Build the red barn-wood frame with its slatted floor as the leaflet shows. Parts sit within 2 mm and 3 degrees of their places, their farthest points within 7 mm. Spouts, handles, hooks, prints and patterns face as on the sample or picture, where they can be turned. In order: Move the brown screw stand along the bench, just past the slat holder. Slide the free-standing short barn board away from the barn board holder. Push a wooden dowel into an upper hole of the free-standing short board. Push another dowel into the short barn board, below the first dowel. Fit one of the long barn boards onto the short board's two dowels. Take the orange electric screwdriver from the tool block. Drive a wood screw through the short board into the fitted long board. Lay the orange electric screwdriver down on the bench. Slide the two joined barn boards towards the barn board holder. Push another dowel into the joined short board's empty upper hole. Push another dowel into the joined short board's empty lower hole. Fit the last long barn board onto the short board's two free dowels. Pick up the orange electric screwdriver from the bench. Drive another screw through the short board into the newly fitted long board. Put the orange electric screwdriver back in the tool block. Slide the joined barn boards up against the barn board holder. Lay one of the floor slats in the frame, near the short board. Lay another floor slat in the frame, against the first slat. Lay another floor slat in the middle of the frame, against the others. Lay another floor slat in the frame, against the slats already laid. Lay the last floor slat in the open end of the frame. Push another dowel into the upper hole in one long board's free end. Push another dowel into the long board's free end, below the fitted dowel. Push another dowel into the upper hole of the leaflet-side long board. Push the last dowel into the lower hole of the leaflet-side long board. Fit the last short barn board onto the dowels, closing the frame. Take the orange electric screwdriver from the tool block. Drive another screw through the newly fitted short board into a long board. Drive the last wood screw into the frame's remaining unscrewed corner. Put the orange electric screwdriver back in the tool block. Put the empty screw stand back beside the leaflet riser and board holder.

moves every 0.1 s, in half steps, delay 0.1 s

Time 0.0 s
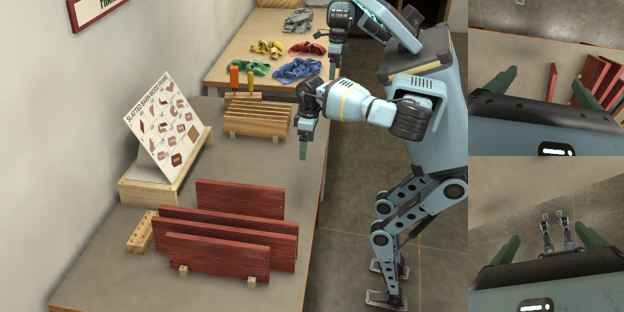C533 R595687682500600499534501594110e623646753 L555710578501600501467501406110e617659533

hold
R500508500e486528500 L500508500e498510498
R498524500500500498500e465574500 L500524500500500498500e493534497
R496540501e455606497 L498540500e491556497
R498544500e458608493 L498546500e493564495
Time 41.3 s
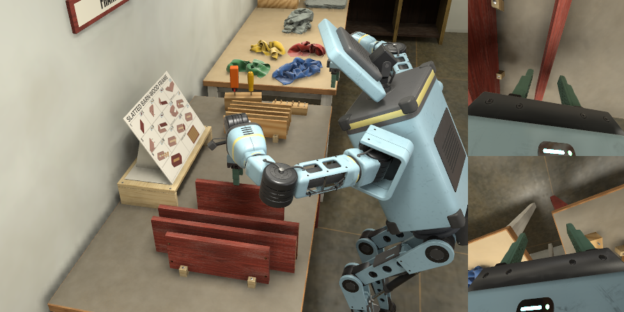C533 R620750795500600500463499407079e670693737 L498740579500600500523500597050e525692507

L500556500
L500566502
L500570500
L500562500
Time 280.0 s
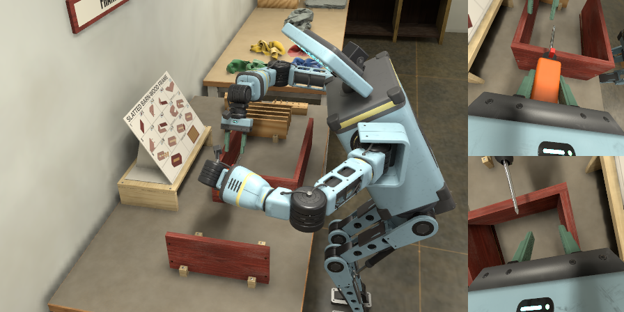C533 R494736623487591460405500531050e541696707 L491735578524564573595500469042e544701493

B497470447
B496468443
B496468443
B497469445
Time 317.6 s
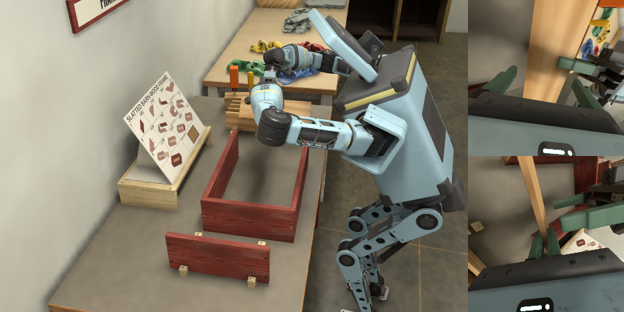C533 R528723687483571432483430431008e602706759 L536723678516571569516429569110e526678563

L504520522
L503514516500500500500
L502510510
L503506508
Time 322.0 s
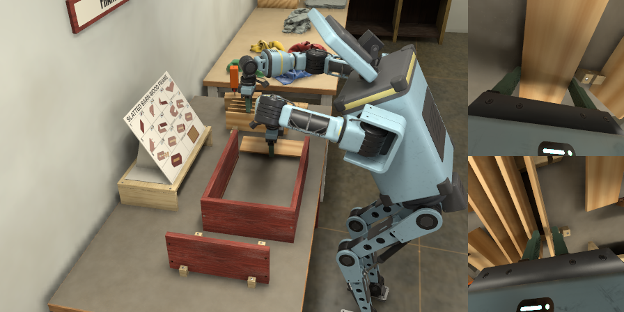C533 R510749728500600499476499403024e586698742 L537774683505598521522479595091e526685602

hold
hold
L498500498
L495504495
L492508487498500500500
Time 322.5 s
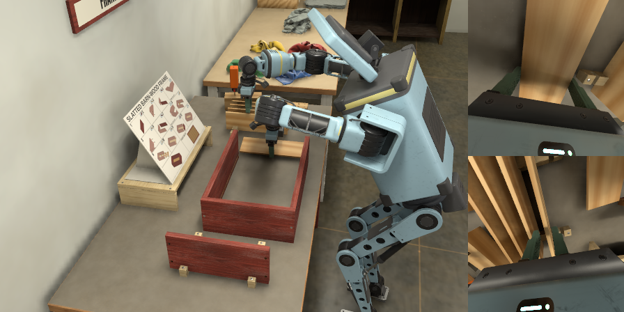C533 R510749729500600500476500403024e585698741 L537775682505598521522479595091e526686602

L491508483
L493506483
L495504485
L496500487
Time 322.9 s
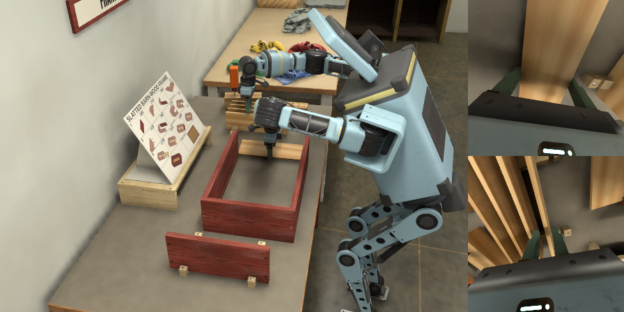C533 R509749729500600500476500403024e585698741 L535777679505598520522479595091e525686600

L496498490
L499496492
L499494492
L497494492
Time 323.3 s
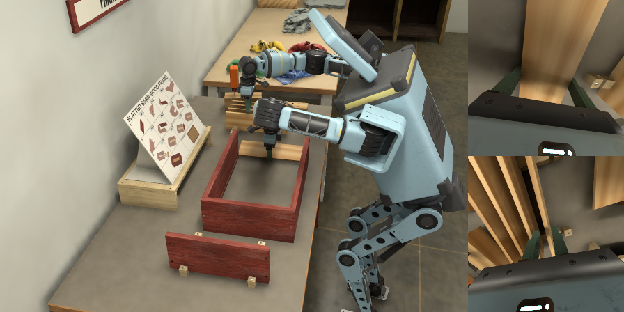C533 R510749729500600500476500403024e585698742 L534776678505598521523478595091e525686598

L497494492
L499496496494498503500
L499496496490500504500e507486517
L499500494485500505500
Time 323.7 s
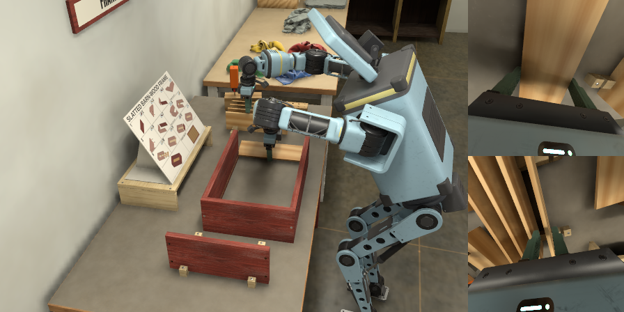C533 R509750729500600500476500403024e585698741 L534776677504598519522480595091e525685598

L499504492479500506500
L499506492479500506500
L499504494483500505500
L499504496488500504500
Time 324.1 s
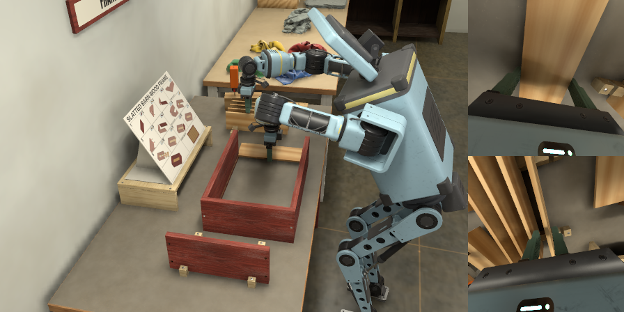C533 R509750729500600500476500403024e585698741 L534777676501600506523494597091e527684605

L500502498492500501500
hold
L500500500500500500500
hold
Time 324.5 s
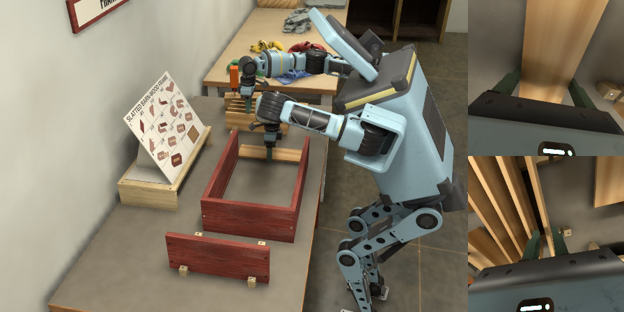C533 R509749729500600500476500403024e585698741 L534778675500600499523501597091e528685608

hold
L499498492
L497498480
L492500463
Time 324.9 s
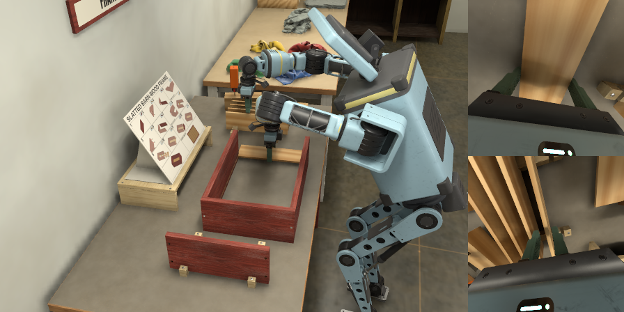C533 R510749729500600500476500403024e585698741 L533778674500600500523500597091e528684607

L487500445
L484500428
L483500420e489480431
L483500418e492480428
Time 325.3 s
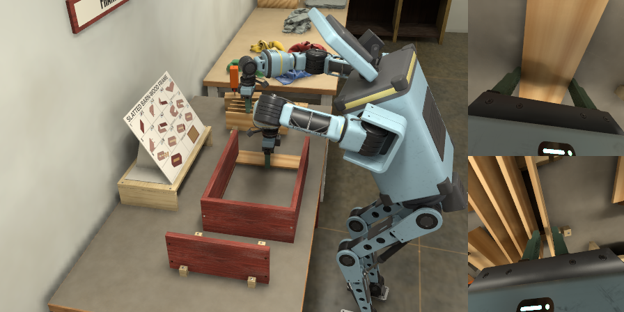C533 R509749729500600500476500403024e585698741 L530778661500600500523500597091e525682597

Re500494502 L482500416e486504415
L482500414e491514404
L482500414e495524406
L482500414498500500500e501526405
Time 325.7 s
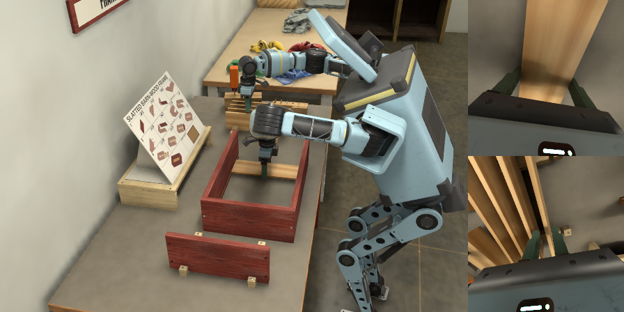C533 R510750729500600500476500403024e585698742 L526778643500600500523500597091e523681579

L482500416e508526401
L482500414e515520406
L482500414e521522405
L482500414e526526411
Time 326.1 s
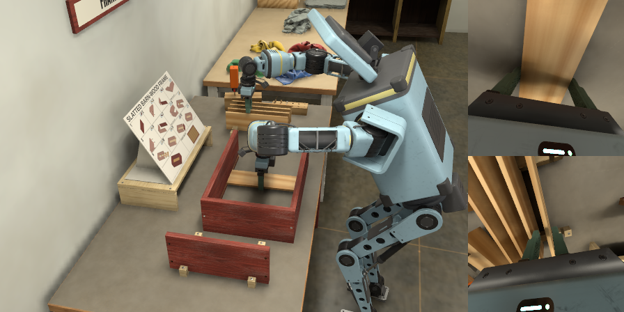C533 R509749729500600500476500403024e585698742 L522778624499600500523500597091e525687557

L482500416
L482500416
Re500502500 L484500415e542522422
L484500413
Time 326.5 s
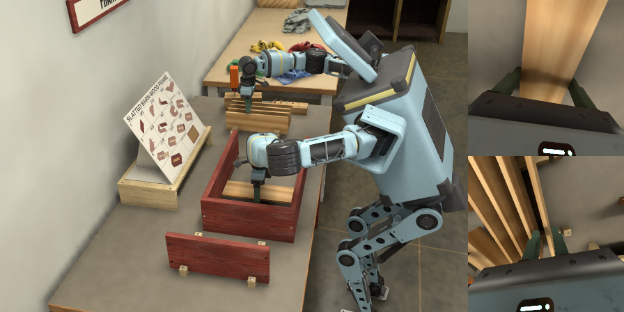C533 R509749729500600500476500403024e585698742 L517778606499600500523500597091e532691538

L484500415
L486500423
L489500433
L491500445
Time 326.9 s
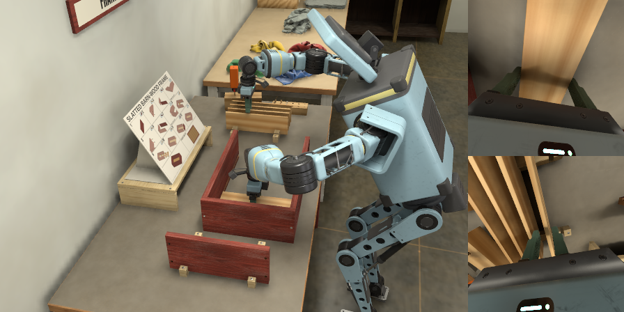C533 R509749729500600500476500403024e585698742 L513778589499600501523499597091e541695523

L495500454
L496500462498500500500
L497500466
L499500470
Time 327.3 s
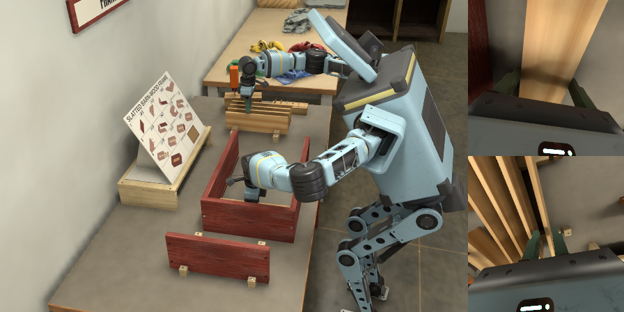C533 R509750729500600500476500403024e585698742 L511778580499600501523500597091e548697517

L500500474
L501500480
L500500488
hold
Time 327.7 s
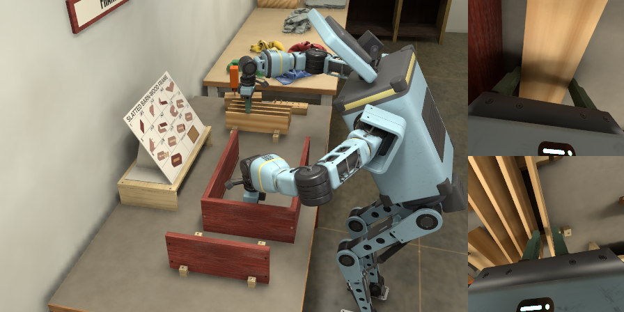C533 R509749729500600500476500403024e585698742 L510778576499600500523500597091e551698514

L504500497
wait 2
R504510499
R504520499
R504530499
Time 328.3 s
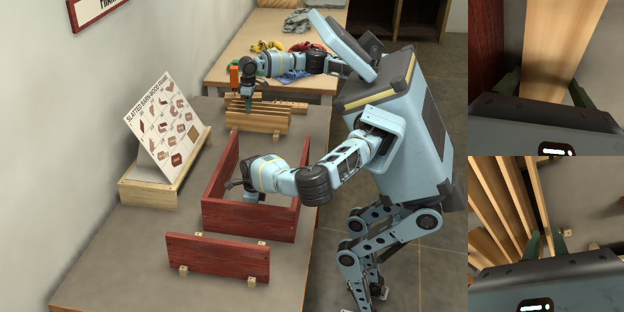C533 R510750729500600500476500403024e586698742 L510778575499600500522500597091e551698514

R504536497500500502500
R504536499
R502532500
R502524498
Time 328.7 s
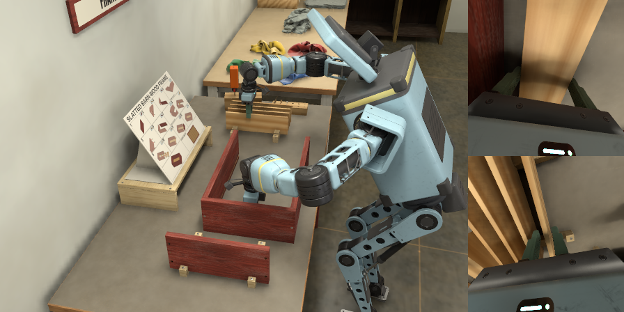C533 R510758729500600500476500403024e586702743 L510778575499600500523500597091e551698514

R502514498
R500506500
hold
hold
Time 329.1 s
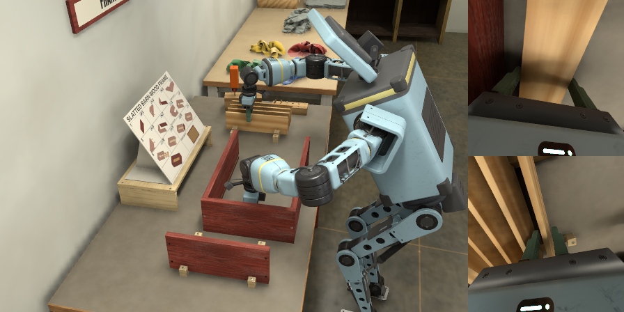C533 R510762729500600500476500403024e586704743 L510778575499600500523500597091e551698514

R502498498500500500476
hold
hold
hold
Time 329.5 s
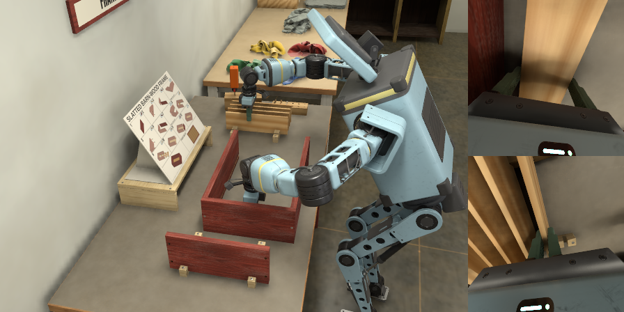C533 R510762728500600500476500403009e586704743 L510778575499600500523500597091e551698514

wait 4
R502498500
R502496500
hold
hold
hold
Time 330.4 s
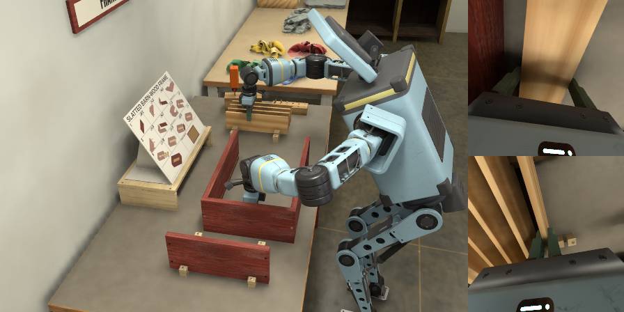C533 R510761729500600500476500403008e587704743 L510778575499600500523500597091e551698514

R502490500 L504500499498500498510
R502478500 L504498499
R502460498e502474502 L502484502500500500500
R501446494498500500500 L499468506500500500509
R507440483492500501500 L500448514502500500500
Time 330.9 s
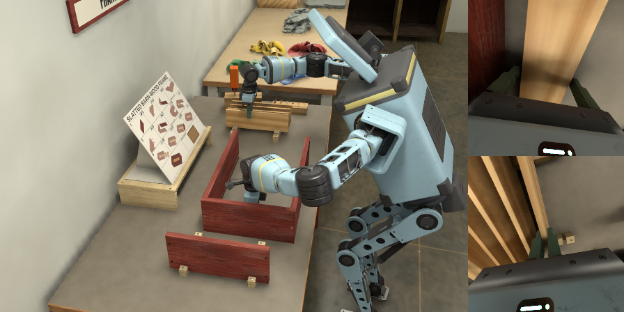C533 R511757728499600500476500403008e587702743 L511777575500600500522500597101e552698513

R515446467482500503500 L506436527506500499500
R522450450473500506500 L513436555514500498500
R529456439467500507500 L517448580517500495500
R530460432465500508500 L520452596521500494500
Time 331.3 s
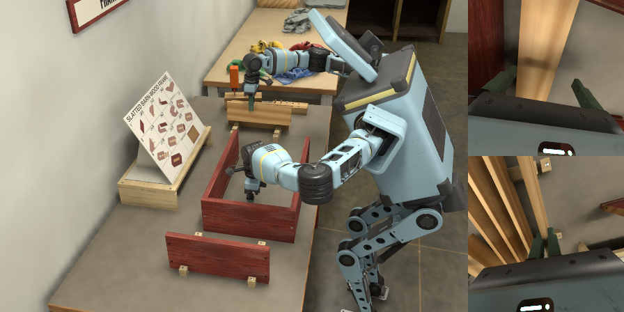C533 R513744721496599488476487404008e590698747 L512764582500600505522495597110e552696513

R529460430463500508500e527508530 L522454600521500494500
R531456430463500508500e527508528 L522454600521502494500
R531454430463498508500e529516526 L523452602524502496500
R531456430463498508500e526522522 L524452599523500494500
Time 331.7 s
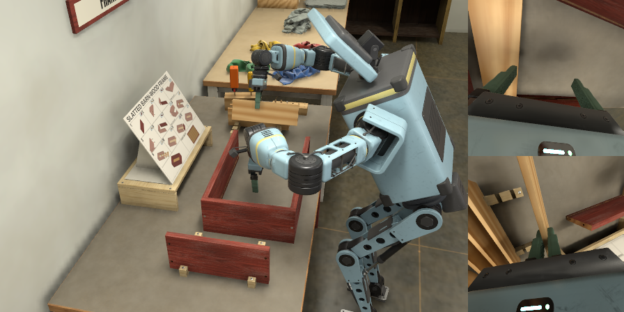C533 R520735706489592462477461411008e596700754 L517754603505598520522479595110e544691521

R530456432463500508500e521522519 L524452597523500494500
R527462439466500505500 L522454598523500494500
R522466450472500504500 L522452600523500494500
R515474465481500505500 L522452600521500494500e470480551
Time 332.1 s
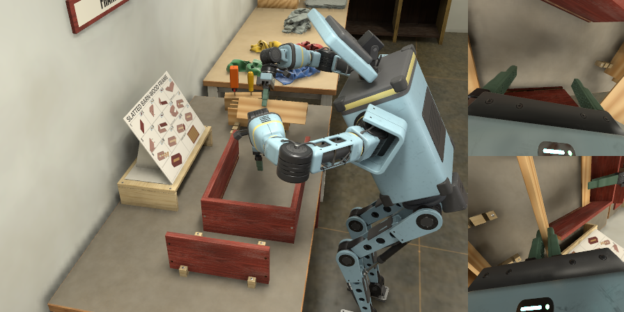C533 R526726692485578439481437425008e601705758 L522743625509593537521462590110e538688530

R509486480488500504500 L522452598522500496500e472480553
R505494491494498501500 L522452598524500496500e476482551
L522452598523502494500
L522450596524502496500
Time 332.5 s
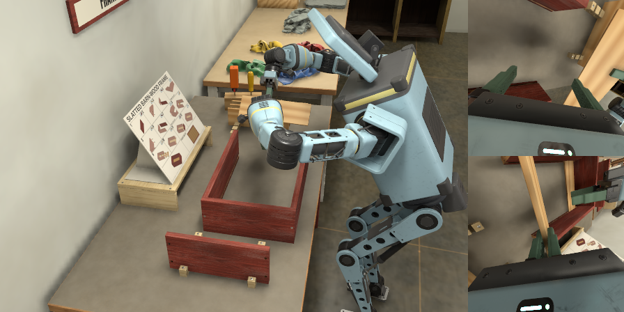C533 R529722686483571432483429431008e603707759 L528733647512585551519447583110e531683541

L522452596522500496500
L520456586519500495500
L517464570517500495500
L512476549512500498500
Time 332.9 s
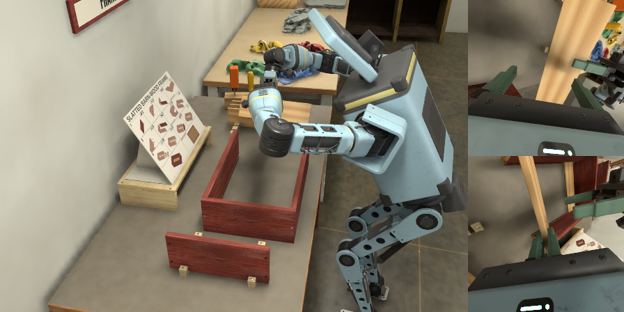C533 R529722686483571431483429431008e603707759 L533723667516575564518434573110e527681554

L507484529508500499500
L502492512
L500498502
Le502492500
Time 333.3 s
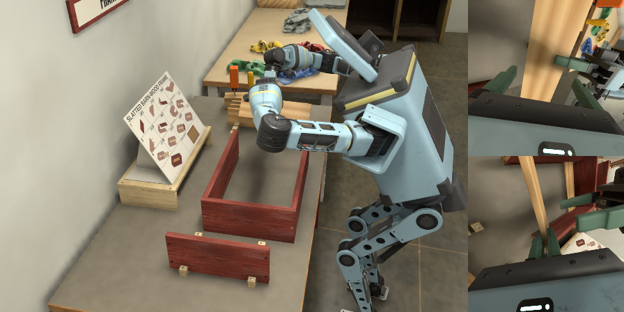C533 R529722686483571431483429431008e603707759 L535719675517571569517429569110e525681559

hold
hold
hold
hold
R500500500
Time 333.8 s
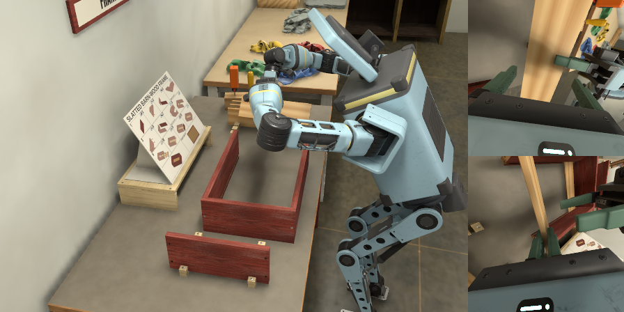C533 R528722686483571431483429431008e603707759 L535719675517571569517429569110e526680559

L498502500
R500502500
hold
R500500500
hold
L502502500
L503504504
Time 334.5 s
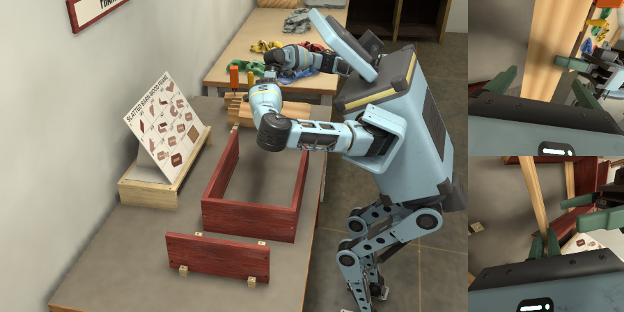C533 R528723686483571431483429431008e603707759 L534719675517571569517429569110e526680559

L502510510500500502500
L503516516500502502500
L505524519500504502500
L506528523
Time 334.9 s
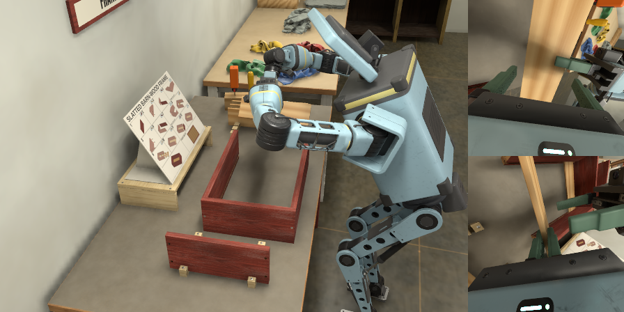C533 R528723686483571432483429431008e603707759 L535721677517571569518429569110e525681561

L506528523502502502500
L506524521502502502500
L505518515500502502500
L502512512
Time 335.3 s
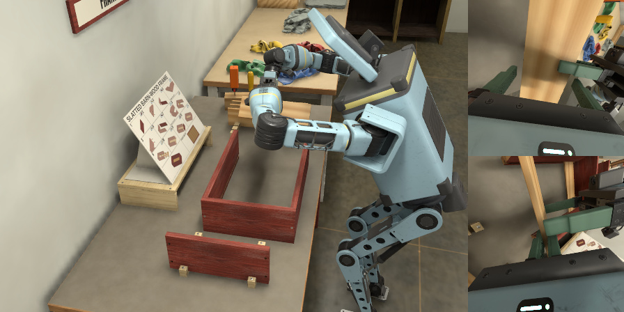C533 R528723686483571432483429431008e603707759 L536727682517570569520429567110e524683566

L501508506
hold
hold
L500498500500500500467
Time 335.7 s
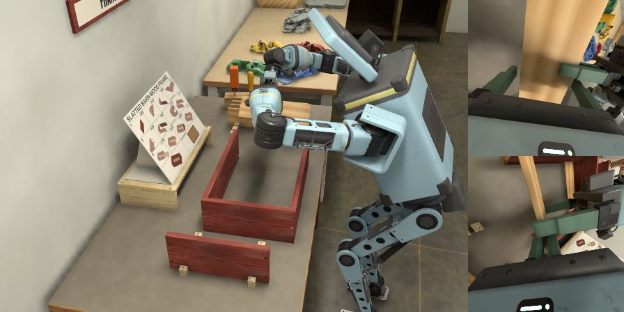C533 R528723686483571431483429431008e603707759 L537729683517571569521429567110e523684568

hold
L500500500
hold
R500500500500500500516
